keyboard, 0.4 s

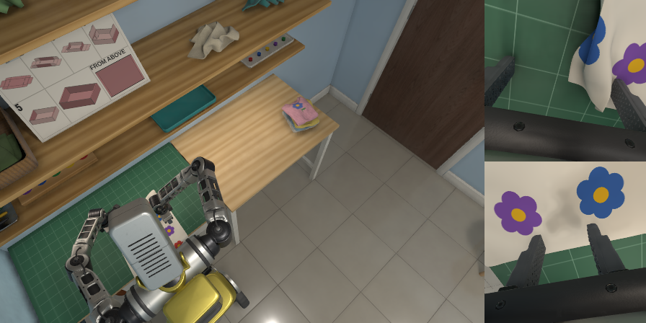R -426 1504 543, -1 100 0, -60 -1 80, 49. L -700 1530 490, 1 100 -1, 68 -1 -73, 109. Base. Camera 2303, -2 86 50, 100 3 0

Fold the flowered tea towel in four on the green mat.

L> r12 s1
